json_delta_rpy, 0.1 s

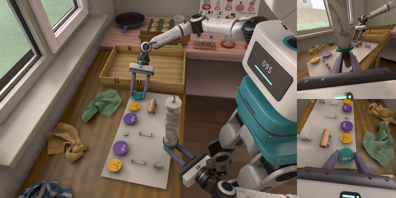R 552 -322 27, 28 58 -76, 90 -43 0, 61. L 457 46 86, 48 -86 -18, -87 -48 0, 27. Base. Camera 582 450 808, -8 -68 -73, -99 14 -3

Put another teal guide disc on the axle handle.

{"right": {"grip": 0.38}, "left": {"grip": 0.11}}
